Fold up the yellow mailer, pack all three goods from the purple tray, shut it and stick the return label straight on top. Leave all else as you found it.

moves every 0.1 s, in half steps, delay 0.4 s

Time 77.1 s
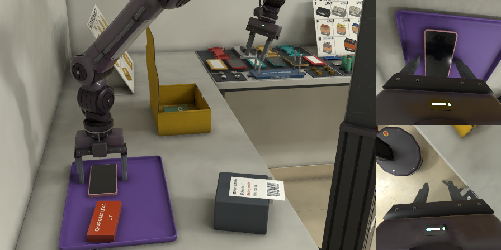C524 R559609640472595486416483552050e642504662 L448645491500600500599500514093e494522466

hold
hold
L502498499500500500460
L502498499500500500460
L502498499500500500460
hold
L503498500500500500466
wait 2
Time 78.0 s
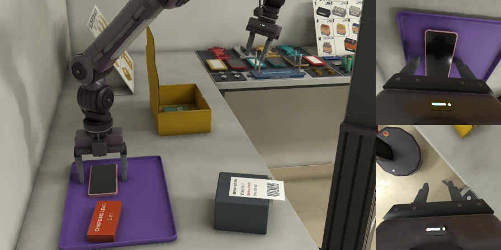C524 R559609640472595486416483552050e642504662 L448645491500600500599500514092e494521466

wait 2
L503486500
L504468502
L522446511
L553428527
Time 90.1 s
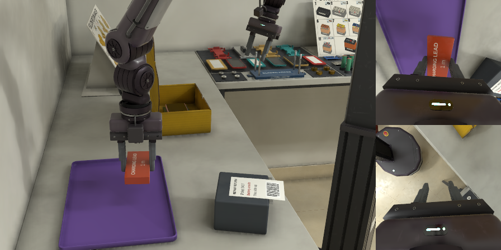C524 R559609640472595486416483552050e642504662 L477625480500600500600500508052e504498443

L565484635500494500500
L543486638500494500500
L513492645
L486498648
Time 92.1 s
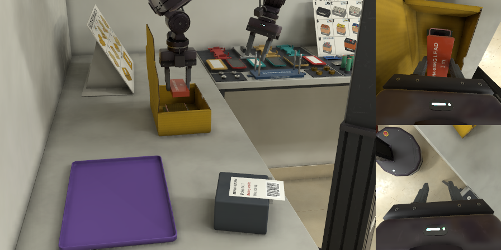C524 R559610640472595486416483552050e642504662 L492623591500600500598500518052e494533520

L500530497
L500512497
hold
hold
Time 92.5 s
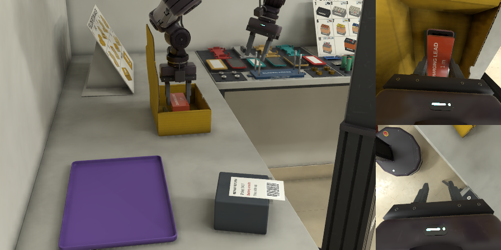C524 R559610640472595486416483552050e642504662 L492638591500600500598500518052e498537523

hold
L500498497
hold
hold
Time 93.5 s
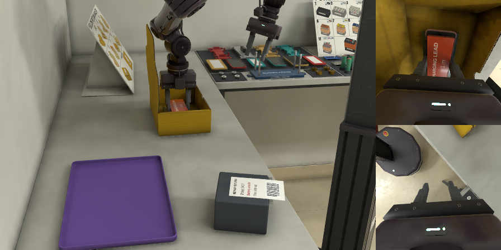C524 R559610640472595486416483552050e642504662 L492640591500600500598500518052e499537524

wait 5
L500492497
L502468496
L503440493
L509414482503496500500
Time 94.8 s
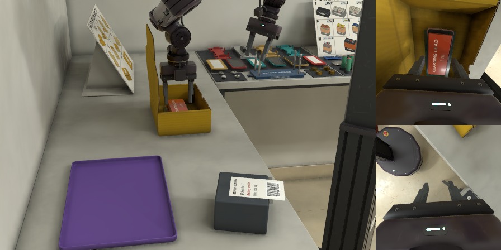C524 R559610640472595486416483552050e642504662 L493628590500600501598500519068e495535518

R484488509489524512500 L549460385522470507500
R479486515485532517500 L539468409526476509500
R477484519483534521500 L524474444530486511500e537466372
R476484522482534523500 L515476463530492511500e545462383
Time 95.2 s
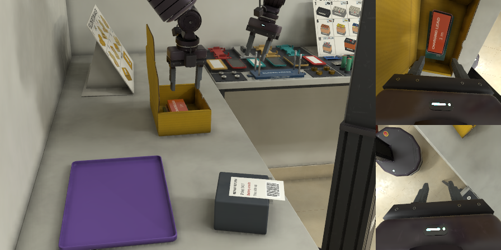C524 R558609641470594486418482555050e642503662 L501614572493599513594502535068e492533490

R476484522483534521500 L508476470531496513500e544448399
R478486518485530517500 L502478482532500514500e540450424
R481486515487528516500 L494480492531502517500e533462443
R483488514489526515500 L492480496533502519500e532476458
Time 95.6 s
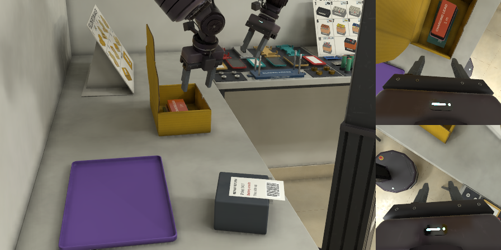C524 R553606645453587484438480576050e647501661 L507607557483593531588500547068e499525461

R483488514489526515500 L492480496534504518500e530484467
R481486515485530517500 L492478496534504518500e524488476
R472478527478544525500 L492476496536504521500e522494482
R465474537474554533500 L495476493536504521500
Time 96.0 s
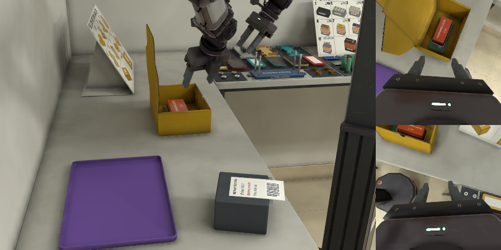C524 R549603649439578488459482589050e649499660 L507603555473581552588499547068e507517447

R471478532478546528500 L498486494522502514500
R480484521484532519500
R490490510492518510500
L502500499
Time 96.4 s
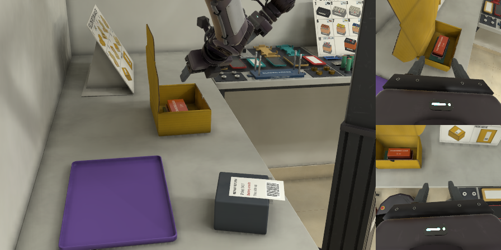C524 R542599655423564499492493599050e649501659 L505597554466560572590500543068e512514442

hold
hold
hold
hold
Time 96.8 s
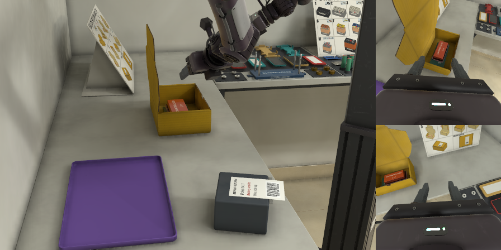C524 R539597658418557506508500600050e649502659 L505597554464557574590501543068e512515442

L500500497
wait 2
L500498497
B500498503
B501493512
B503486523
B505480534
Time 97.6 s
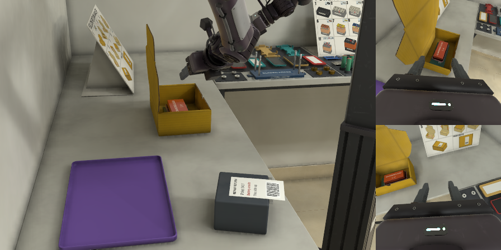C524 R540597658418557506508500600050e649502659 L505597554464557574590501543068e512515442

B507473545
B508468554
R502500503 B509464561
B510461567
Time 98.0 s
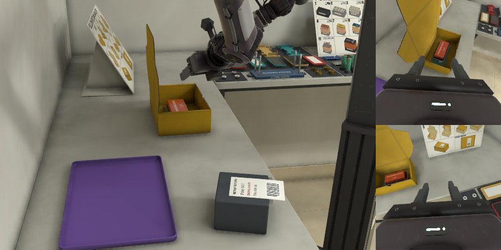C524 R535597658418557503503500600050e643502668 L505597552461557572588500548068e521515442

B512458572
B512456575
B512455576
B512456575
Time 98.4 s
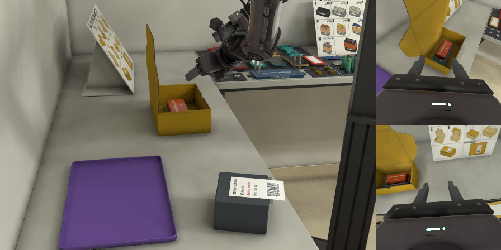C524 R520597661419557488486500599050e623503689 L509597551449557564578501562068e545515445

B512458572
B511460568
B509463563
B508468555
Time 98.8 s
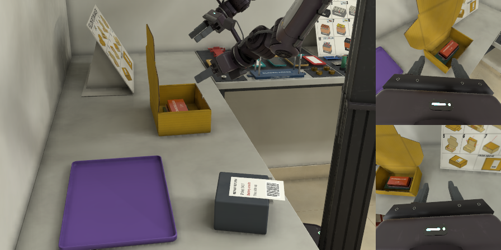C524 R499597659424557470463500593050e593503711 L514597550435557550562501579068e573515455

B507473546
B505479536
B503486525
B502492514
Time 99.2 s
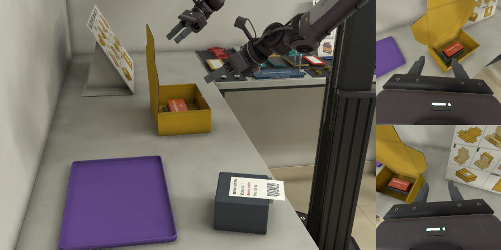C524 R482597654432557455445500583050e564502723 L518597550427558536544501590068e595514468

hold
hold
hold
hold
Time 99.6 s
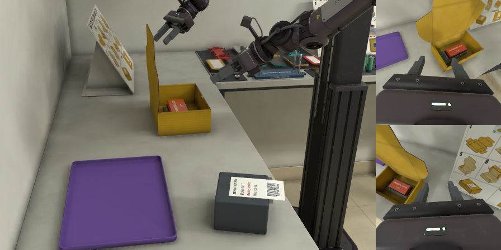C524 R473597649437557448437500577050e551502726 L520597550423557528535501594068e603514475

hold
L486498488
L468500471
L447500452500498500500
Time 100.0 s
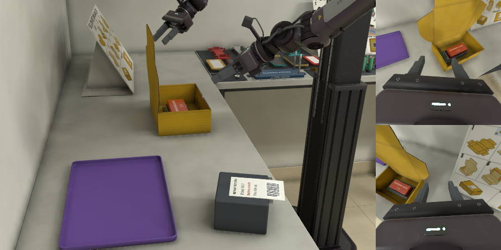C524 R474597649437557448437500577050e551502726 L521597550423557528535500594068e603515475

L431498436
L424498429
L426498432
L442498448500498500500
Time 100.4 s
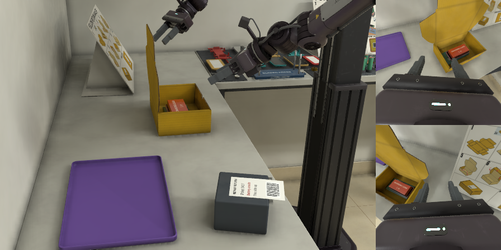C524 R474597649437557448437500577050e551502726 L515597546423557528535500594068e601512474

L463498465
L483498483
hold
hold
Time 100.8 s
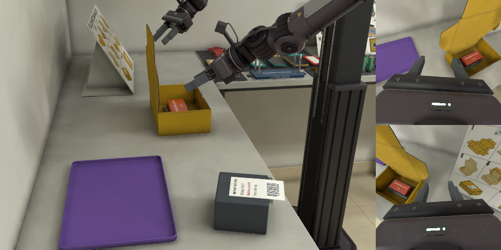C524 R473597649437557448437500577050e551502726 L499597530423557527534501594068e598511473

hold
R483500493 L484500501500500500482
R461502483500498500500 L461502503
R440504476 L439504503502500499500
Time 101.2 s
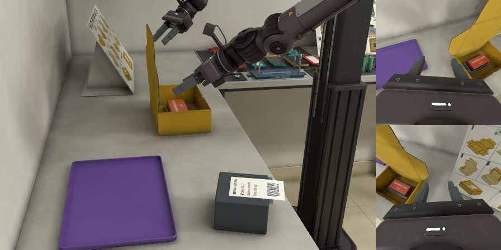C524 R474597649437557448437500577050e551502726 L495597527423557527533500594068e598511473

R428506470500498500500 L426504505
R438504463500498497500 L433502515
R458500461502498499500 L452502526
R483498465 L476498529
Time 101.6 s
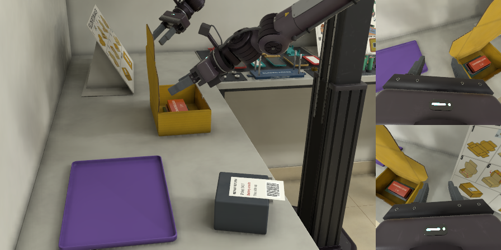C524 R468597647437557447436500577050e548507724 L489597528423557527533500594054e594516474

R505498472 L496496525
R510496479 L502496520
R507498483 L501498516
R508500490 L504500512
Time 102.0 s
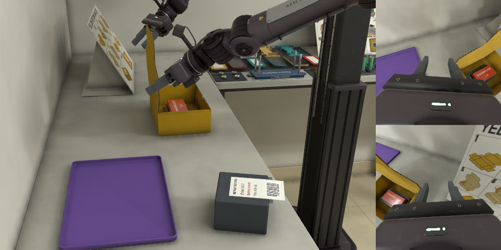C524 R455599638438558447435500576050e541513719 L475599532423558528533499594050e588525478

R513500498 L512500511
R525500497 L522500514
R534500496 L530500518e504492495
R540500491 L534500525
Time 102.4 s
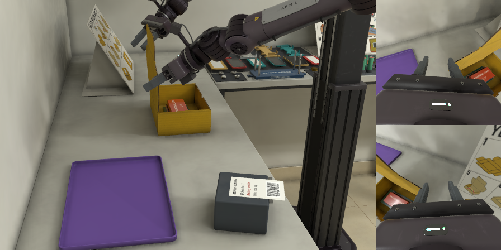C524 R456598634438558447435500576049e541514718 L475598536423558527533500594049e587526479

R545500484 L537500533
R547500472 L535502544
R545502464499496498500 L530502550502504499500
R533504463500482497500 L515504546499516496500
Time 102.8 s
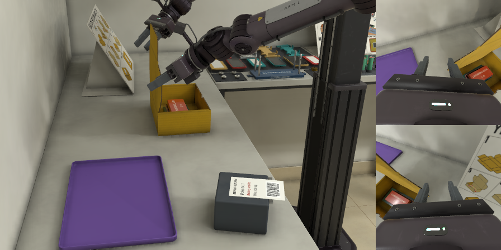C524 R461598635438558448435499576048e543513720 L479598537423558526533500595049e589524478

R518504463504466495500 L502504542497534492500
R505502465504460495500e472496488 L493502539497548492500
R494502470504460495500 L486504536497556492500
R491500480504468495500 L484504536494562492500
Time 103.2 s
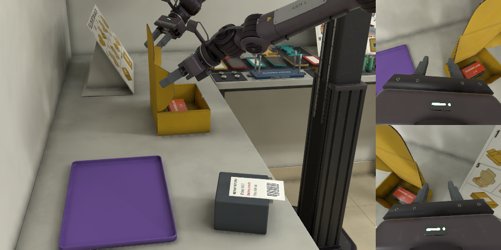C524 R470599630440559446433500574049e544514720 L486598546424558529536500593050e590526479

R493500486503478498500 L484502536492564491500
R497498492 L487500534490562492500
R500498497 L488500532489562495500
L490500531491556504500
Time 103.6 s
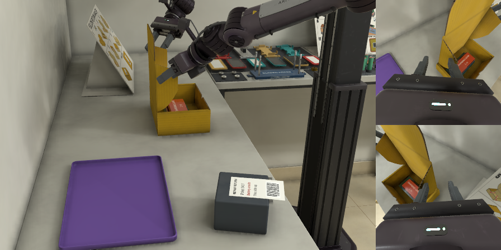C524 R470599623460562433415501552049e538513717 L484599554443563552567500574050e580526480

L491498528492544510500
R504498499500498500500 L495500518496526508500
hold
R503498498500500500500
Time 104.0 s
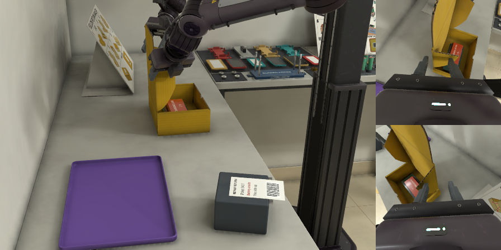C524 R469599622465563431411501546049e537513717 L480600561475570567594500535050e561526486

hold
hold
hold
hold
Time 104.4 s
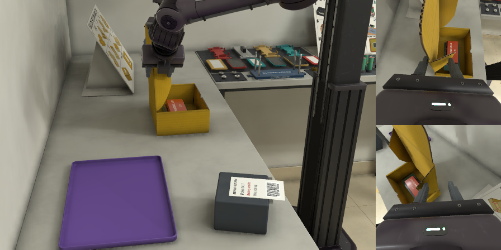C524 R469599622465563431411501545049e537513717 L479600564483571569598505518050e557526489

L497498502500502500460
L493498505500502500460
R504500499 L495500503500500500460
L500500503500500500460
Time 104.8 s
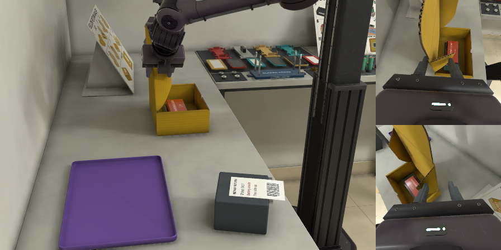C524 R469599622465563431411501546049e537513717 L479600564483571569598505519050e557526489

R504498502499502506500 L504500502500500500490
R504498499500498507500 L503498500500500500492
R506500491503478505500 L503498500500500500494
R505502479508456504500 L503498500501500502493
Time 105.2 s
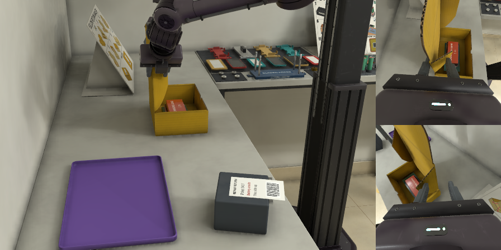C524 R469600622465563431411501546049e537513717 L477600564484571569598505518023e555526490

R504504471511442502500
R505504465514434500500 L500498500500500500500
R519502457514440500500
R532502456508454501500
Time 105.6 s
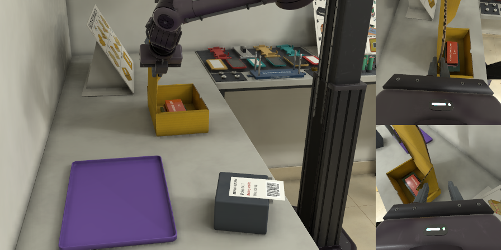C524 R470599621471563428406496535049e534514715 L478600564484571569598505517008e555526490

R534502472503474508500 L508500501499498508500
R530502494500492514500 L517502503496498515500
R534506503496498522500e522496524 L526504506494498523500
R537510504495500531500 L532506507496498532500
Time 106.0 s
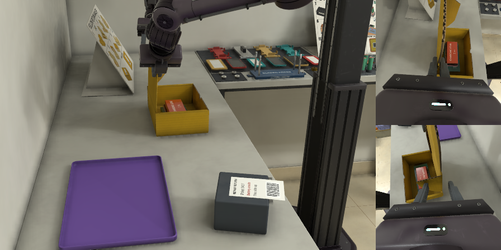C524 R472600613504570428401495490050e521514704 L477600564485571569598505517006e555526490

R539516504493500539500 L536510506495498538500
R539522504493500542500 L539514507494498541500e560500478
R539526504491500543500 L540520509495498545500
R538530505490500546500 L539522507495498545500
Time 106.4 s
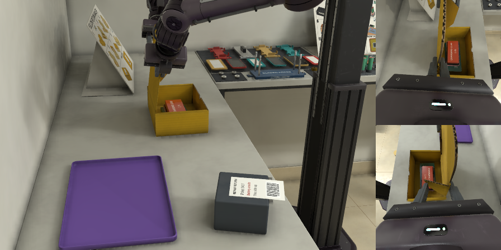C524 R478602611500569428403481482050e526513709 L481601565475570567597519516006e564526485

R536532506492502545500 L537526508494498543500
R531534505493502542500 L533528506495498542500
R527534503491502540500 L529528504496498539500
R522530504494502536500 L524526503497500534500
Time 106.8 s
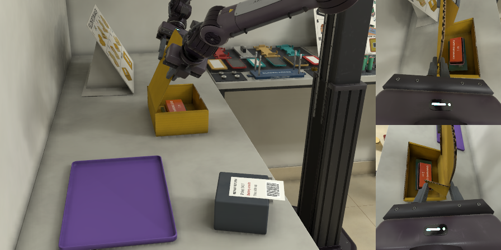C524 R486607612478561424415450484050e535516714 L490604566453561563585551514006e578527481

R517524503497500527500 L517520503497500524500
R509516503497500517500 L511512502499498516500
R506508501499502508500 L506506501
hold
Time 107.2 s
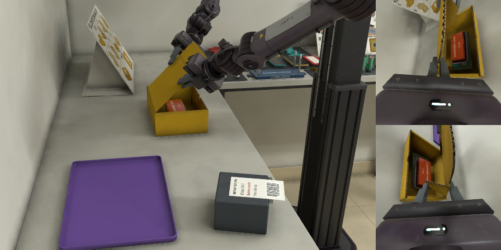C524 R492614613460546421435425489050e540524713 L496610568435547560565576511006e585532483

L503500500
hold
R501498502500500500510
R496494512
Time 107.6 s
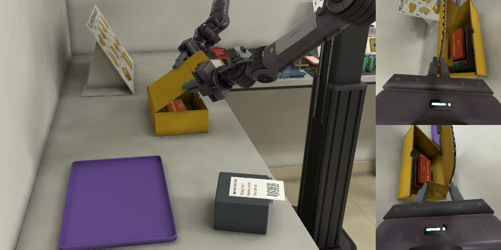C524 R493617614455540420444418490050e541528711 L498612568431541559557582509006e586534485

R487488526
R473480538500498497500 L503500500503500500500
R466472543501498494500
R452456533503500483500
R450442513507500471500
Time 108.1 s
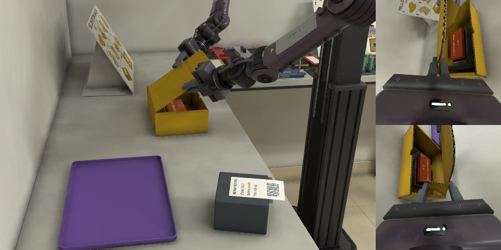C524 R492616617455541420444418490050e542526713 L498612568431541559557582509006e586534485

R468436486513502459500
R501438463521504449500e475452505
R538442447530508445500e464464494
R563446437534510444500
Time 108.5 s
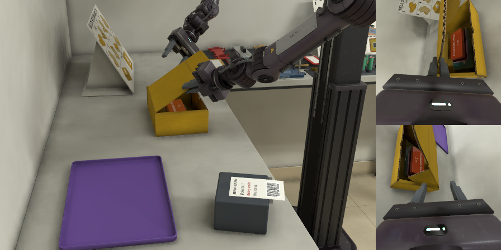C524 R482606623461548421434426488060e541516718 L498612568431541559556582509006e586534485

R571450431533508446500
R566456427530508452500
R554478416522506468500
R544498401511502485500
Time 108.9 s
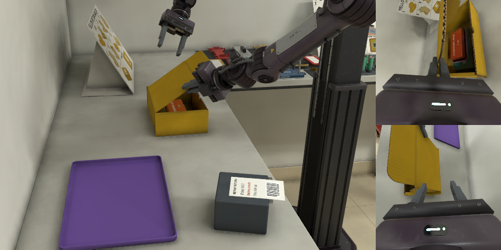C524 R488594613482574435409462481060e534508717 L498612568431541559556582509006e586535485

R539512395505500494500e438532407
R534518398
R528520422
R523522450
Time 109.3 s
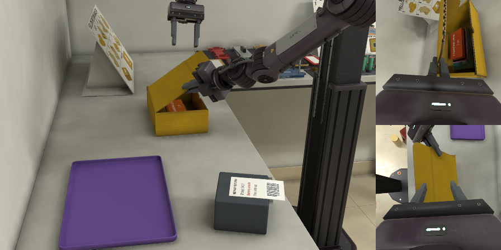C524 R500589594500586449402489482060e518513701 L498612568431541559556582509006e586535485

R520522479
R519524499
R519530506
R519538506498500501500
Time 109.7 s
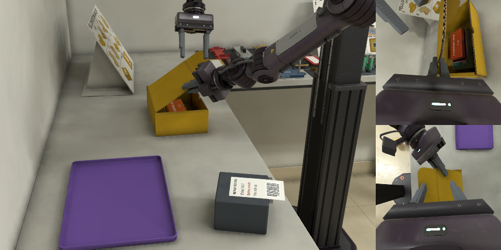C524 R506593576500586450402490482060e510519685 L498612568431541559556582509006e586534485

R512542504497500507500
R504544502497500517500
R497536500494500536500
R494526499489500554500
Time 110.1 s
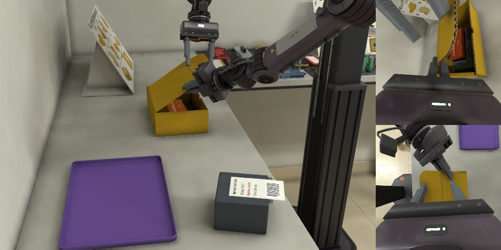C524 R509600576500586449402489482060e512523685 L499613568431541559556582509006e586535485

R488522501491502550500e535532519 L502494503
R482524503496502532500e522526504
R473524499 L501494502
R469522497500500497500 L499496498503498500500
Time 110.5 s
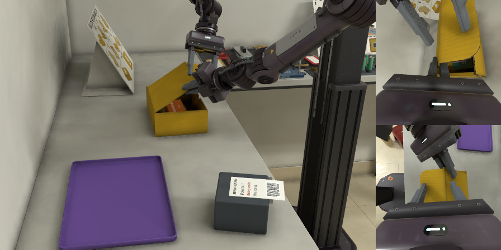C524 R509607576480580444408465482060e518528689 L498613567431541559556582509006e586535485

R468518496503500483500 L498496497503498500500
R471514496506500474500
R474510498506500477500 L504500499501500502500
R484512501505502487500 L509504503500502507500
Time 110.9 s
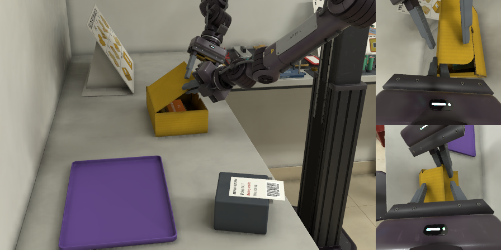C524 R505612575470577443413454484060e520531688 L498613567430541559556582510006e586535485

R493514505502502499500 L513508505501502512500
R499516506499500508500 L516512506500502514500
R502520506498500511500 L518516505497502517500
R503520505500502510500 L518518505497502519500
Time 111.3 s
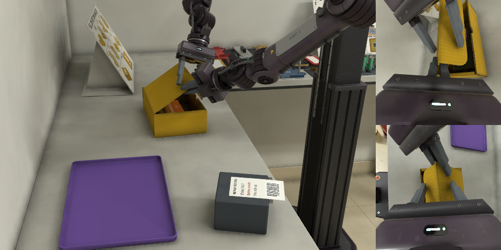C524 R501614574484582446406470482061e517531684 L497613567428539558554584510006e587535485

R503520505499502506500 L518520505498502521500
R503518505 L518520505498502521500
R503514505 L515518504498502518500
R503510505 L514516502499502516500
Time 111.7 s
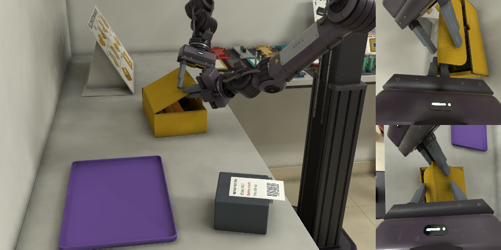C524 R502619575478580445409463482061e519533685 L499617567423529557540591507006e588540489

R502506503 L511512502500502510500
L510506500501500504500
hold
hold
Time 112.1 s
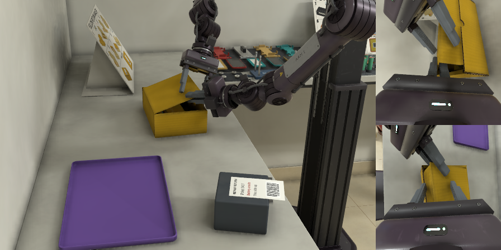C524 R503622575478580445409463483061e520534685 L501620568420521557529596505006e589545494

R500498500501500502506 L506502501503502500520
hold
hold
hold
